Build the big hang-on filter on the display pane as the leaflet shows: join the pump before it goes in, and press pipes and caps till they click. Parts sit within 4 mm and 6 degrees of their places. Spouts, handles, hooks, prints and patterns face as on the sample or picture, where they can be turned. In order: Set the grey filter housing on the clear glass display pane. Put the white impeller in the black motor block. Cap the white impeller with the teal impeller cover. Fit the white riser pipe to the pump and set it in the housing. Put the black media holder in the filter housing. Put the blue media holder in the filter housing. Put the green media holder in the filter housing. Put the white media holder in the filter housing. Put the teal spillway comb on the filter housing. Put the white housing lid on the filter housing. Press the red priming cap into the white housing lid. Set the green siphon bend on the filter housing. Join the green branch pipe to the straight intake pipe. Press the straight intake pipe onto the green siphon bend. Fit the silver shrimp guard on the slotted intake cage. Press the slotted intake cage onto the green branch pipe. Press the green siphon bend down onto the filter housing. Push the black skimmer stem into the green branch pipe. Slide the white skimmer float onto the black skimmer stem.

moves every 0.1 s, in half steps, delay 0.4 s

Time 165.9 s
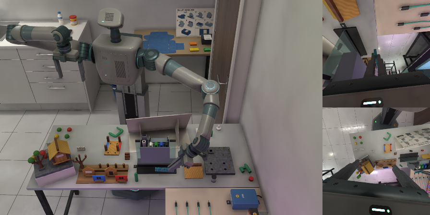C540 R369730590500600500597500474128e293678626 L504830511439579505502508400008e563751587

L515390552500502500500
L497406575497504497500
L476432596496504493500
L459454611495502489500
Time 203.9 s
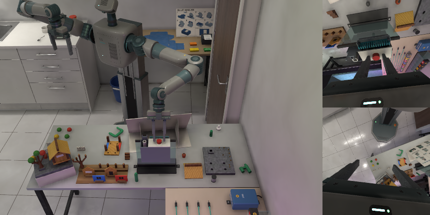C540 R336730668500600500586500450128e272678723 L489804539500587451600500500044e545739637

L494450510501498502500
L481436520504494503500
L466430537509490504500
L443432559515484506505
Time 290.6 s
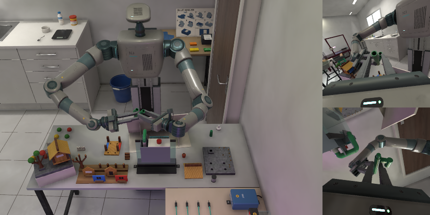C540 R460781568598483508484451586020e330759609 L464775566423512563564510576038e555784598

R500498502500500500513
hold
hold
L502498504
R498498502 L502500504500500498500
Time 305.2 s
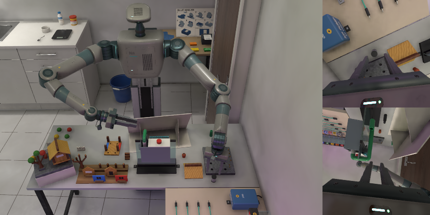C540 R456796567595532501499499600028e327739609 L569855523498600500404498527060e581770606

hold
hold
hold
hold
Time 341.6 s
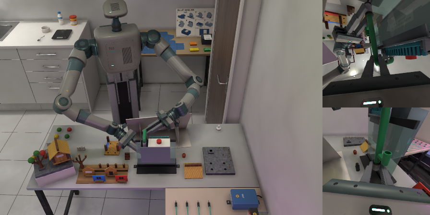C540 R468850558580540456451502413027e342778594 L466806556417527452551502414018e549796669

R500506500 L494504507
hold
hold
hold
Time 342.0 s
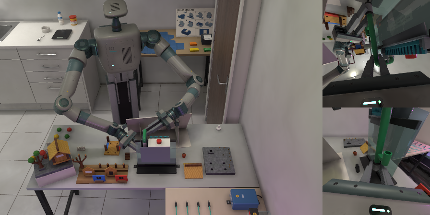C540 R469850557582536455452501413027e342782596 L466806556418530451551500414018e550795669

hold
hold
hold
R498500501 L499500504
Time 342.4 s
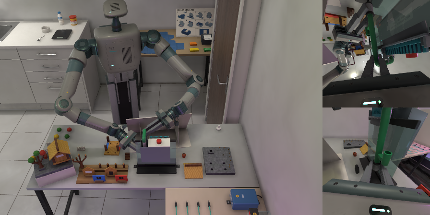C540 R470850557582534455452501413027e341784597 L466806556418530451551500414018e550794669

R498494501501500502510 L499498504
R498494501501500502507
hold
hold
R498496499
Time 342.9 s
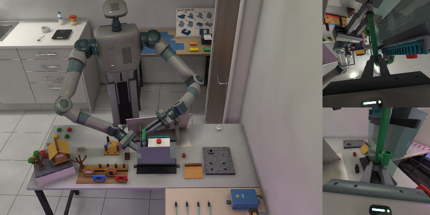C540 R469850557582534455451501413027e341784597 L466806556418530452551500414018e550794669

R493494502
R485490508
R468486515
R451482523
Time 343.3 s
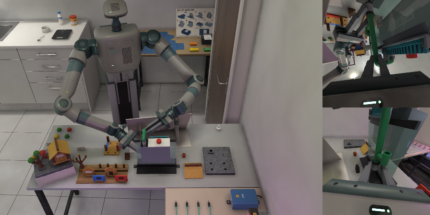C540 R469850558582535455452502412034e341782596 L466806557418531452551501414018e550794669

R429476527
R413470524499498502500e417468511 L498500501501500498519
R397464517e403460517
R387460508e395454523 L499498502
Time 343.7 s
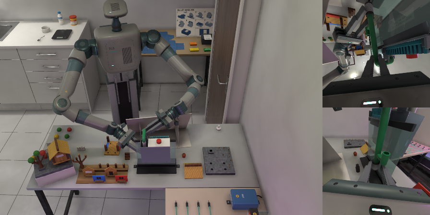C540 R467848559582535455451501413034e339781596 L466806557418531452551501414018e550794669

R385452507 L507492506
R387446514 L517490513
R397442536 L529484521501502498500
R407442560 L540480527499504498500
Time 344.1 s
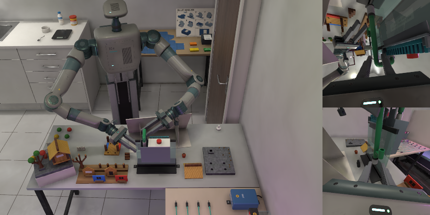C540 R453844562582536455452501412034e327777598 L466806556418531452551501414037e550794669

R420448586 L541476525494508492500
R430454600501500498500 L536476519490512484505
R442460604 L522476509484518476500
R450468596e446484542 L508478500481524471500
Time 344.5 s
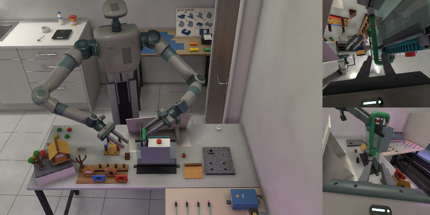C540 R435836565582536455452501412034e309769603 L469805558418532452550500414037e552793670

R462476576 L497478495478526468500
R475482555 L494480492477528466500
R486490533 L492480491477530466500
R494494519 L494480492477532466500
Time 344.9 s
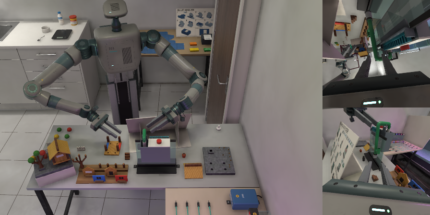C540 R423829580582536455452501412034e295764611 L474801561418536456544491411042e556789671

L495480490477532466500
L495480490477532466500
L495478490479532466500
L494480492479532465500
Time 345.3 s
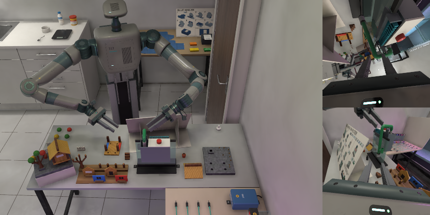C540 R419826588582536455452501412034e289762616 L473798559419546464526473407042e554783664

L494480492479534466500
L494480492481534467500
L497480491481534467500
L497478491481534467500
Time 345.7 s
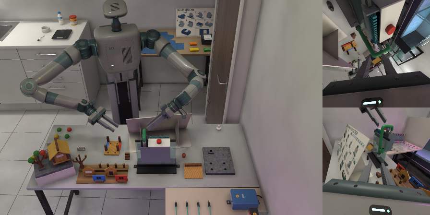C540 R419826589582536455452501412034e289762616 L472796557423557472503459409042e552776656

L497480491483536468500
L497480491483536468500
L497480491485536466500
L499480489485536466500
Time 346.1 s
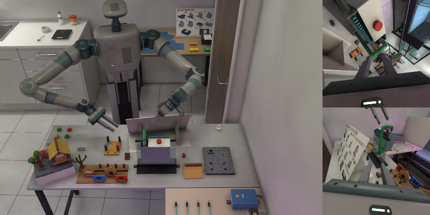C540 R419826589582536455452501412034e289762617 L471793555430568479477451416042e548768648

L499482489485538466500
L498486487487538467500
L496490484489538467500
L495494482489538467500
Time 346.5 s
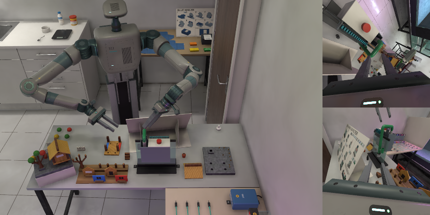C540 R419826589582536455452501412034e289762617 L470790553440578485452450428042e542760641

L496498480489538467500
L496500480491538468500
L496500480493538467500
L496500480493538467500
